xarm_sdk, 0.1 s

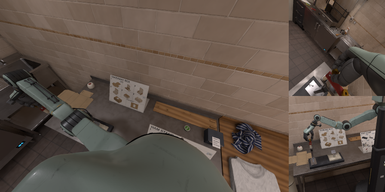R 112 809 383, 0 3 -100, -30 95 3, 17, tips 20 35 149, 31 70 150, 8 72 149, -14 51 67. Base. Head 24 53. Camera 97 31 913, 55 24 -80, 41 -91 0
arm.set_servo_cartesian([112.5, 809.4, 382.8, 178.4, 0.8, -162.8])
arm.set_gripper_position(128)
arm.move_thumb(20.1, 34.7, 148.7)
arm.move_index(31.4, 69.9, 150.4)
arm.move_middle(8.2, 72.4, 149.5)
arm.move_ring(-14.2, 51.3, 67.2)
base.move(0.0, 0.0, 0.0)
head.move(24.0, 53.0)

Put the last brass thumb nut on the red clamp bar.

arm.set_servo_cartesian([112.8, 809.7, 380.6, 178.0, 0.8, -162.8])
arm.set_gripper_position(18)
arm.move_thumb(22.5, 50.6, 144.7)
arm.move_index(29.4, 61.5, 147.2)
arm.move_middle(8.0, 66.3, 147.2)
arm.move_ring(-14.3, 51.4, 67.2)
